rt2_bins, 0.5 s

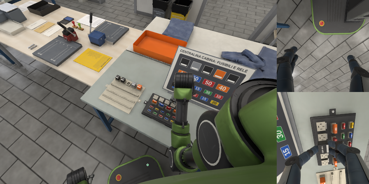R 391 -371 900, -5 8 -100, -65 75 9, 22, tips 0 -18 144, 12 20 146, -12 20 146. L 129 253 630, 4 2 -100, -99 11 -4, 126, tips 0 75 145, 12 -74 147, -12 -74 147. Base. Head -21 56. Camera 97 -26 1566, 52 -20 -83, -35 -94 0

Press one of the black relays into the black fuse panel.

0 108 113 111 128 129 128 241 128 128 128 128 128 128 128 128 128 128 128 128 128 128 128 0 128 128 128 128 128 128 128 128 128 128 128 128 128 128
